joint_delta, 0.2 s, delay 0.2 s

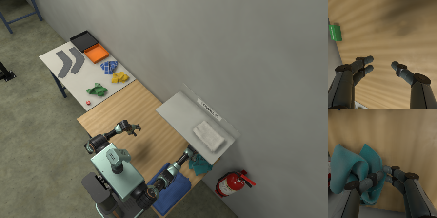R joints 40 -5 58 -11 -94 -91, 631 -220 55, 6 -12 -99, -5 99 -13, 0, tips 0 -6 141, 12 8 145, -12 10 145. L joints -9 25 135 24 -97 9, 423 270 137, 42 -7 -91, -89 16 -42, 40, tips 0 29 145, 12 -28 147, -12 -28 147. Torso joints 751. Base. Camera -104 -363 1944, 41 30 -86, 71 -69 10

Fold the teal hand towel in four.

R495485514474496507500t500523486i500480489m500478488 L500499500499500500501t500501500i500500500m500500500 B500500500
